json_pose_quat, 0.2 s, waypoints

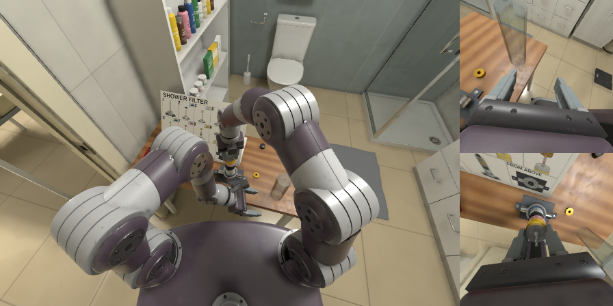R 426 -1 179, 0 0 -100, 19 -98 0, 39. L 256 -101 109, 5 -79 -62, -100 -6 -1, 78. Base. Head 0 56. Camera 13 0 817, 56 0 -83, 0 -100 0
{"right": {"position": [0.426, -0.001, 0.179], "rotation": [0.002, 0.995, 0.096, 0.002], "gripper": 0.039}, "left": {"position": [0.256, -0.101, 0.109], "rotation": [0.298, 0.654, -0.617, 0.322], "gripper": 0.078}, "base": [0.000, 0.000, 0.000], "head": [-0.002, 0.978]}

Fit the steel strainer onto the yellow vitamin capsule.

{"right": {"position": [0.426, -0.001, 0.180], "rotation": [0.001, 0.996, 0.094, 0.001], "gripper": 0.054}, "left": {"position": [0.256, -0.101, 0.108]}, "head": [0.002, 0.961]}
